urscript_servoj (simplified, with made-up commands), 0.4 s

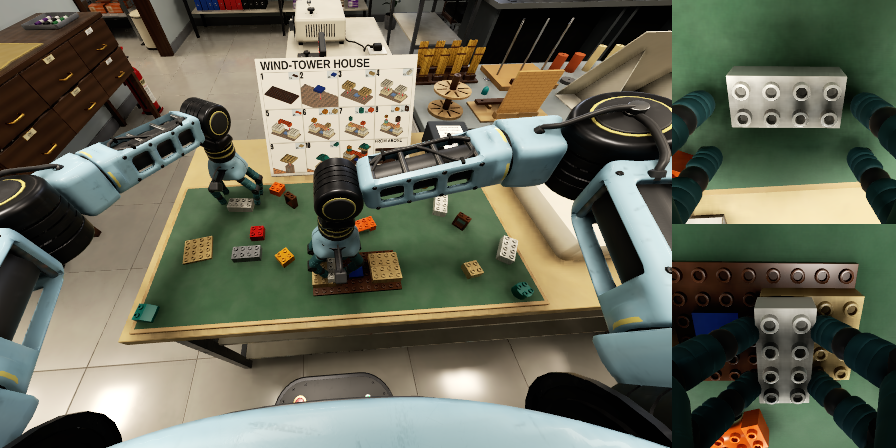R joints 98 23 -106 114 91 -74 -2, 365 -19 60, 0 2 -100, -3 100 2, 24, tips 18 -19 130, 19 21 130, -19 20 131, -19 -20 130. L joints 82 30 -89 61 85 -84 -64, 595 216 37, 0 0 -100, 9 100 0, 74, tips 18 44 131, 19 -46 131, -19 -46 131, -19 48 131. Torso joints 642. Base. Head -4 54. Camera 128 -5 532, 58 -4 -81, -7 -100 0
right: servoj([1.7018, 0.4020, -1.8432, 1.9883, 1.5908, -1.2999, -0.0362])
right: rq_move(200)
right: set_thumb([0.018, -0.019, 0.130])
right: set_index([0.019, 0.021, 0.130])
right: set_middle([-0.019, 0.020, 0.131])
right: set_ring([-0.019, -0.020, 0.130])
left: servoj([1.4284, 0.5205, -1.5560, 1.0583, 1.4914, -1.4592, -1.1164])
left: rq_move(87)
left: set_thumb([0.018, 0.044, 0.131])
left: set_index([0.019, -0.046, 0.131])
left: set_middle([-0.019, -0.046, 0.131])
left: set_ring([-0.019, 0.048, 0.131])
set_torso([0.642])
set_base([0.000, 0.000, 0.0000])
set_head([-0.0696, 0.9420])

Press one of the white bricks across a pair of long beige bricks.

right: servoj([1.6968, 0.4007, -1.8464, 1.9820, 1.5868, -1.2969, -0.0409])
right: rq_move(233)
right: set_thumb([0.018, 0.010, 0.115])
right: set_index([0.019, -0.025, 0.098])
right: set_middle([-0.019, -0.026, 0.096])
right: set_ring([-0.019, 0.024, 0.100])
left: servoj([1.4368, 0.5149, -1.5942, 1.0482, 1.5139, -1.4322, -1.1194])
left: rq_move(148)
left: set_thumb([0.018, 0.035, 0.131])
left: set_index([0.019, -0.038, 0.131])
left: set_middle([-0.019, -0.038, 0.131])
left: set_ring([-0.019, 0.041, 0.131])
